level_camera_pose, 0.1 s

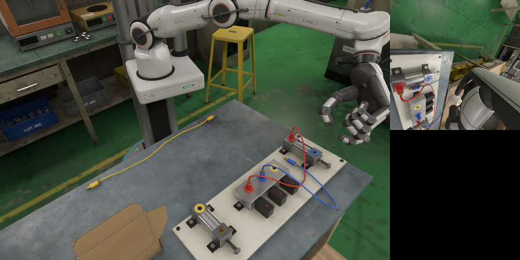R 336 489 528, -77 42 -48, 63 56 -54, 17, tips 24 39 154, 25 94 157, 9 62 105, -14 57 93, -31 55 84. Base. Camera 1476, -4 65 76, 100 6 0
R584622382423542452563556446017t500500500i500500500m500500500r500500500l500500500 B500500500

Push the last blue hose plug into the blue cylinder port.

R584622377432556453573559466016t500501500l501500500
